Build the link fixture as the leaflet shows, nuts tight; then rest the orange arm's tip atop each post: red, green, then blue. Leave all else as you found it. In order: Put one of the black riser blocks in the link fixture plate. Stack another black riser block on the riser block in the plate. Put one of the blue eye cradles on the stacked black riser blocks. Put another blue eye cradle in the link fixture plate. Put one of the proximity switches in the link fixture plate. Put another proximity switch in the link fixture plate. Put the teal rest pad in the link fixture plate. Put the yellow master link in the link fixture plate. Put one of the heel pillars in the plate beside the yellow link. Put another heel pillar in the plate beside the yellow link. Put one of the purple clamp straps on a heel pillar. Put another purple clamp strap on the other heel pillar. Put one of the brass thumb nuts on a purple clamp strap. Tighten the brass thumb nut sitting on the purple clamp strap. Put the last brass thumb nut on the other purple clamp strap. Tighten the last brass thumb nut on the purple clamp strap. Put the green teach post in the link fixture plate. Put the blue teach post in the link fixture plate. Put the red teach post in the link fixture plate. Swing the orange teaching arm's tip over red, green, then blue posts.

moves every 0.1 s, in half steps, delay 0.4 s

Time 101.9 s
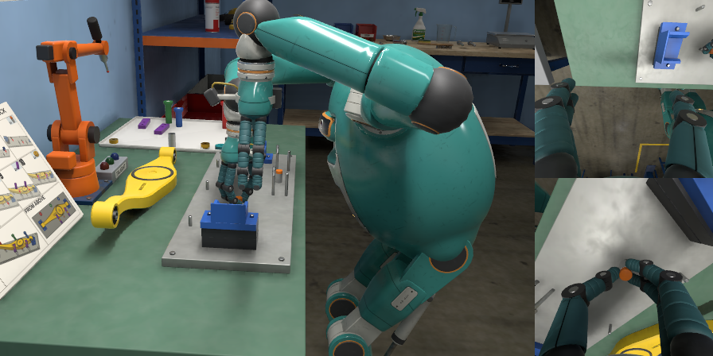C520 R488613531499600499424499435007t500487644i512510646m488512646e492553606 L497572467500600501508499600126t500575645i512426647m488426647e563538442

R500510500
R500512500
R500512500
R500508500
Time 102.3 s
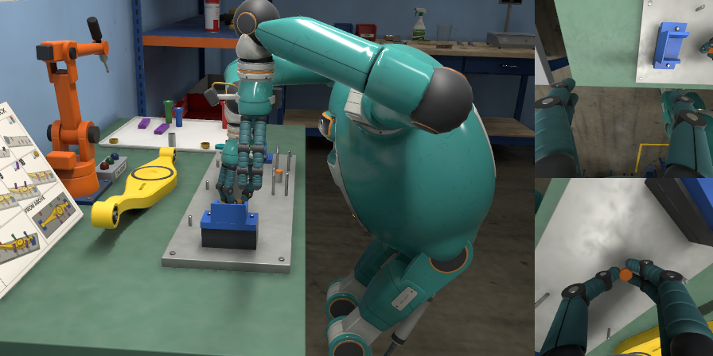C520 R488615530497600496424495435007t500487644i512510646m488512646e491554608 L497572467500600501508499600126t500575645i512426647m488426647e563538442

hold
hold
Rt500510496i500492497m500492497
R501500499t500503499i500497499m500497499
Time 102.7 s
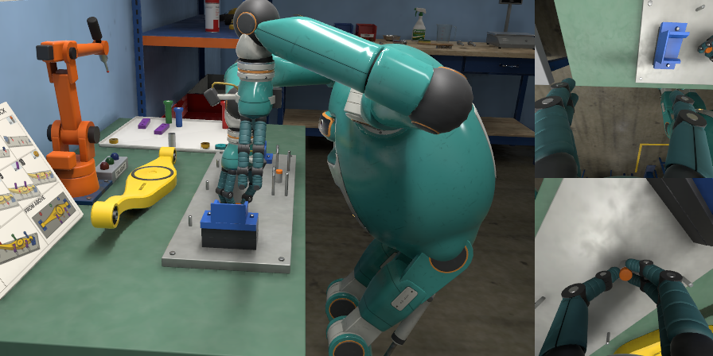C520 R488617530497600496424495435007t500487644i512510646m488512646e491555608 L497572467500600501508499600126t500575645i512426647m488426647e563538442

Rt500499500i500501500m500501500
R500496500t500498500i500502500m500502500
R500484503t500497500i500503500m500503500
R499472510t500496500i500504500m500504500
R494462538500502500500t500487500i500516499m500513500
R487460571501504499500t500482501i500522499m500518501
R484472604501506499500i500520500e475480598
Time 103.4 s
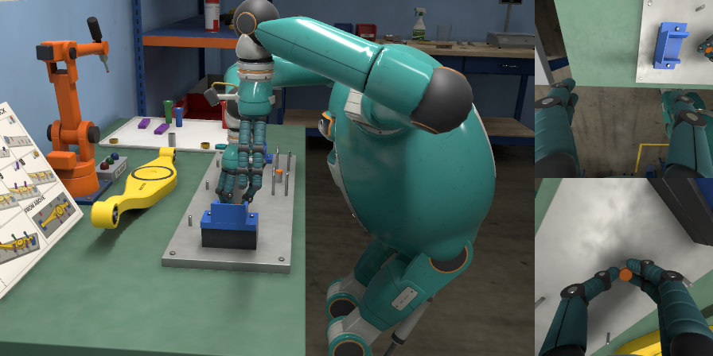C520 R488617530497600496424495435010t500485645i512512647m488513646e491555608 L497572467500600501508500600126t500575645i512426647m488426647e563538442

R481486623501508499500i500510500m500510500e478486621
R480494633501508499500i500502500e488492628
R480496633501508499500
R480496633503508497500t500499500
